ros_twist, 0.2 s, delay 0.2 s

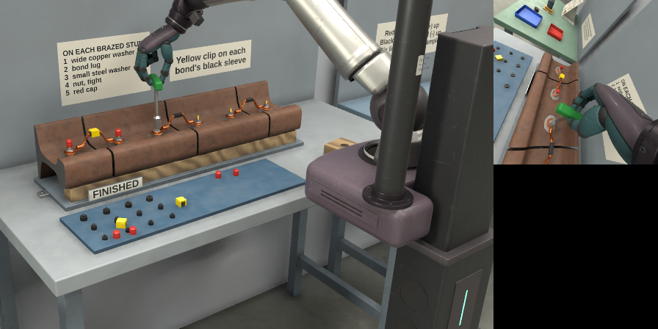R 682 190 1041, 0 -1 -100, 34 94 -1, 14, tips 15 32 124, 23 61 125, 7 62 125, -10 43 56, -22 42 51. Base. Camera -711 1003 1539, 71 -57 -41, -61 -79 4

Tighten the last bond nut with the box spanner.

twist: {linear: {x: 0.002, y: -0.003, z: -0.001}, angular: {x: -0.03, y: 0.00, z: -1.77}}
gripper: {position: 0.000}
thumb: {thumb_x: -0.001, thumb_y: -0.005, thumb_z: 0.005}
index: {index_x: 0.000, index_y: 0.000, index_z: 0.000}
middle: {middle_x: -0.004, middle_y: 0.005, middle_z: 0.001}
ring: {ring_x: 0.000, ring_y: 0.000, ring_z: 0.000}
little: {little_x: 0.000, little_y: 0.000, little_z: 0.000}
cmd_vel: {linear: {x: 0.000, y: 0.000}, angular: {z: 0.00}}
